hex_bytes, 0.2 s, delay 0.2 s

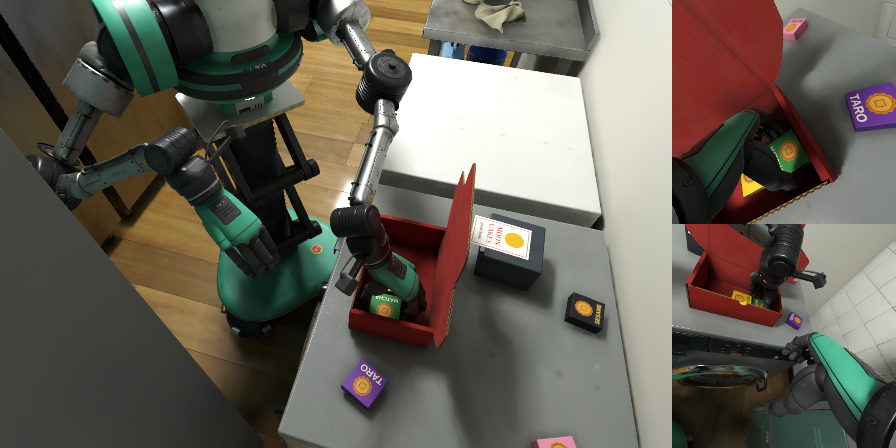R -146 592 400, 5 100 6, 75 0 -66, 78, tips 15 0 125, 21 93 125, 4 93 126, -13 94 121, -27 94 108. L 100 695 330, -14 99 -4, -95 -12 30, 67, tips 16 -6 125, 21 -87 126, 4 -88 126, -13 -88 122, -27 -90 109. Base. Camera 720, 0 79 61, 100 0 0

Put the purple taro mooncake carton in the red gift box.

7FE8048058008008003058008008008008008008008008008008008008008008007C886362B80B7DF8A76FA8007978008018698008018668017FF86380080188580E800800800
